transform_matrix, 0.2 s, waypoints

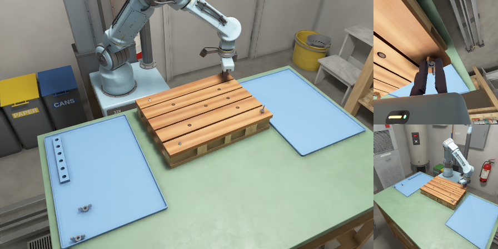R 320 402 92, 0 0 -100, -94 35 0, 16. Base. Camera 1234 -187 821, -66 30 -69, 41 91 0
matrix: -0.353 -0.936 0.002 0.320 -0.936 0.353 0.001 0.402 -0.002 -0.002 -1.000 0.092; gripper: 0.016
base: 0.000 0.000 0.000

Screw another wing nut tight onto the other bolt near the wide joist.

matrix: -0.678 -0.735 0.002 0.323 -0.735 0.678 0.000 0.404 -0.002 -0.002 -1.000 0.091; gripper: 0.000
